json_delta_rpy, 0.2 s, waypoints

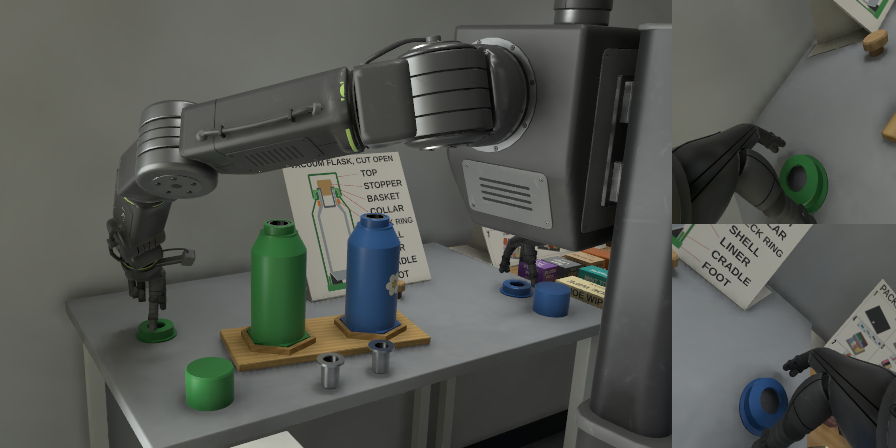R 396 -435 38, 0 0 -100, 96 -27 0, 81, tips 12 -10 103, 20 88 105, 5 88 105, -9 34 56, -18 33 50. L 634 275 38, -1 0 -100, -86 51 1, 81, tips 13 9 103, 20 -87 105, 5 -88 105, -8 -34 55, -18 -33 50. Base. Camera -402 738 501, 74 -62 -26, -63 -77 3

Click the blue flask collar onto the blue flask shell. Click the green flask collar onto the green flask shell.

{"right": {"position": {"x": 0.3, "y": -0.1, "z": -17.4}, "rotation": {"roll": 0.0, "pitch": 0.0, "yaw": -0.1}, "thumb": {"thumb_x": -0.8, "thumb_y": 0.0, "thumb_z": 0.0}, "index": {"index_x": 0.1, "index_y": 0.5, "index_z": -0.4}, "ring": {"ring_x": -0.1, "ring_y": 0.4, "ring_z": -0.4}, "little": {"little_x": 0.3, "little_y": 0.0, "little_z": 0.0}}, "left": {"position": {"x": 0.0, "y": -0.1, "z": -17.9}, "rotation": {"roll": -0.1, "pitch": -0.2, "yaw": 0.3}, "thumb": {"thumb_x": 0.6, "thumb_y": 0.0, "thumb_z": 0.0}, "index": {"index_x": 0.1, "index_y": -1.1, "index_z": -0.4}, "ring": {"ring_x": 0.2, "ring_y": 0.0, "ring_z": -0.4}, "little": {"little_x": 0.4, "little_y": 0.0, "little_z": -0.3}}}
